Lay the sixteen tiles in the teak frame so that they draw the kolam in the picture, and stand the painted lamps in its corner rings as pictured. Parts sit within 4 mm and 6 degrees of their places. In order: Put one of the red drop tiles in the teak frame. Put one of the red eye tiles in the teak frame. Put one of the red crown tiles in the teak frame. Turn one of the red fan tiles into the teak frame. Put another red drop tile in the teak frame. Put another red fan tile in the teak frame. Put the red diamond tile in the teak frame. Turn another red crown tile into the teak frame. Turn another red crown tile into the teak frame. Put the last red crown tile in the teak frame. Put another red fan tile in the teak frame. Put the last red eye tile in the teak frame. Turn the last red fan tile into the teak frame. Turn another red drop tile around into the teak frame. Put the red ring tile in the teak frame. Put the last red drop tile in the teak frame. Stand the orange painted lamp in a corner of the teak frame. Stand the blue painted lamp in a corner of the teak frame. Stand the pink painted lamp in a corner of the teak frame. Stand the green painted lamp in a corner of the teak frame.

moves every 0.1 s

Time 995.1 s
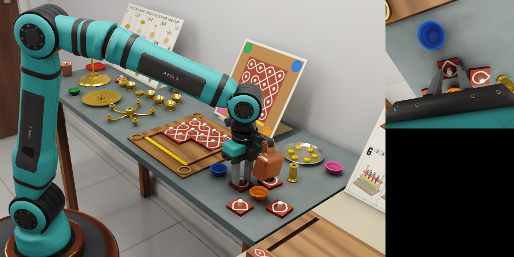C527 R537669501500600500580500561032

hold
R499499500500500500468
hold
hold
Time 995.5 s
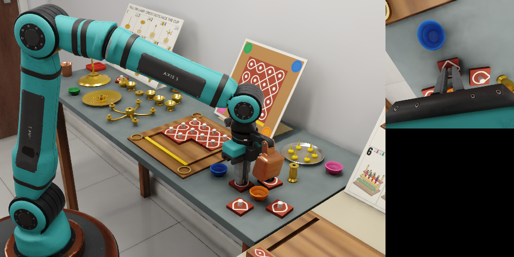C527 R537669501500600500580500561012

hold
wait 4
R498491501
R497482502
R493471509500499499500
